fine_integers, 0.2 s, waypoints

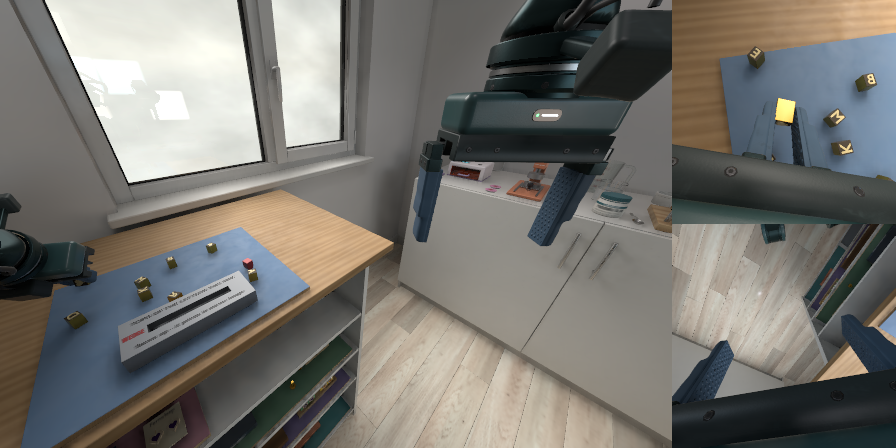R 326 -132 243, 0 0 -100, 0 100 0, 110. L 401 485 81, 57 34 -75, 42 -90 -9, 17. Base. Camera 120 5 358, 88 5 -48, 6 -100 0
32630,-13211,24346,8,31408,20,11000,40059,48463,8066,-26874,-5476,-9731,1723,0,0,0

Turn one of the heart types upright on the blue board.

32669,-13222,24330,8,31413,26,11000,41058,48520,8466,-27282,-3338,-6387,1000,-7,1,-2
